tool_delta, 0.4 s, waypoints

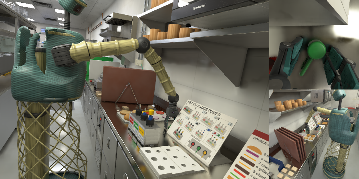R 342 519 1311, 0 99 -12, -100 0 -7, 57. Base. Camera 544, 2 19 98, 99 -11 0

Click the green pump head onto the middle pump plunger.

R501500502500500500465 B500500500
